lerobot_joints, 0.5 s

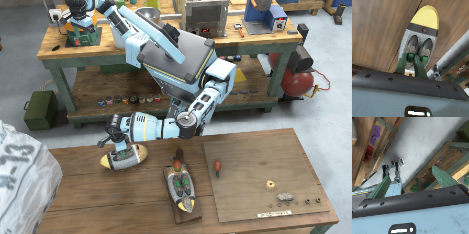R joints 36 130 29 98 -40 114 -153, 308 -392 444, 0 0 -100, 0 -100 0, 110. L joints 118 8 -85 67 88 -95 25, 581 22 100, 0 1 -100, -56 -83 -1, 21. Torso joints 400. Base. Camera 1078 695 1221, -55 -39 -74, -56 83 -1
{"right_j1.pos": 35.8, "right_j2.pos": 129.8, "right_j3.pos": 29.1, "right_j4.pos": 98.1, "right_j5.pos": -40.3, "right_j6.pos": 114.0, "right_j7.pos": -153.0, "right_grip.pos": 100, "left_j1.pos": 117.6, "left_j2.pos": 7.7, "left_j3.pos": -85.3, "left_j4.pos": 66.9, "left_j5.pos": 88.1, "left_j6.pos": -95.2, "left_j7.pos": 24.8, "left_grip.pos": 19, "t1.pos": 399.8, "forward.pos": 0.0, "left.pos": 0.0, "turn_left.pos": 0.0}

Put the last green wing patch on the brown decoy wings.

{"right_j1.pos": 35.9, "right_j2.pos": 129.7, "right_j3.pos": 29.1, "right_j4.pos": 98.1, "right_j5.pos": -40.3, "right_j6.pos": 114.0, "right_j7.pos": -153.0, "right_grip.pos": 100, "left_j1.pos": 119.7, "left_j2.pos": 7.3, "left_j3.pos": -83.8, "left_j4.pos": 66.0, "left_j5.pos": 89.2, "left_j6.pos": -97.7, "left_j7.pos": 24.5, "left_grip.pos": 19, "t1.pos": 399.8, "forward.pos": 0.0, "left.pos": -0.3, "turn_left.pos": 0.0}
